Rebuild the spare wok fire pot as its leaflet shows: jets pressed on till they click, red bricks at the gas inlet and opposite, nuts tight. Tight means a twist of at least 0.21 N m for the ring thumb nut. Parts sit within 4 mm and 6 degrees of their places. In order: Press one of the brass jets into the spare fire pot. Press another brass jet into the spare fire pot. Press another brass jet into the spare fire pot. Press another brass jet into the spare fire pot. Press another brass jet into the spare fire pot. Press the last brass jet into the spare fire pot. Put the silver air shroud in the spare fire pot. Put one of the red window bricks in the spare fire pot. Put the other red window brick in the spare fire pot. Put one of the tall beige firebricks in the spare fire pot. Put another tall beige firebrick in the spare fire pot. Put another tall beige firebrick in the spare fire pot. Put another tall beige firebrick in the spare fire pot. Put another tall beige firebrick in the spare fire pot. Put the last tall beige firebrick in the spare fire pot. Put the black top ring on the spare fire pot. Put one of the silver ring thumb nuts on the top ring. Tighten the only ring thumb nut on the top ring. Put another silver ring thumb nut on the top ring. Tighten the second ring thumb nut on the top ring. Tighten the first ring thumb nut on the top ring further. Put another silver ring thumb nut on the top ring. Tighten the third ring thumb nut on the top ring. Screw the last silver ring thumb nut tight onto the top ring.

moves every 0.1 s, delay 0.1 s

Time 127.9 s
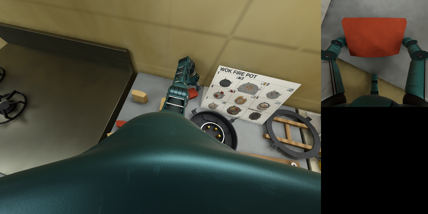C567 R554684368494600495401495511144t500419652i570540653m431540653e522612310

Rt500512500i491495499m509495499
Rt500512500i491495500m509495500
Rt500508500i491495500m509495500
Rt500505500i501500500m510494500
Rt500504500m504498500
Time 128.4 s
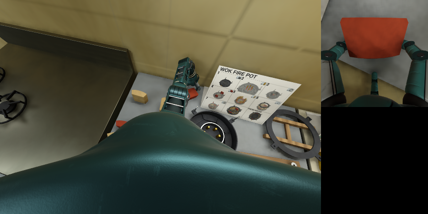C567 R554685368494600495401495511119t500433653i560535652m442533653e523612311

Rt500498500m504498500
Ri495497500m503498500
Rt500504501i487492501m510494500
Rt500512501i481489501m516491499
Rt500514501i483490501m515491499
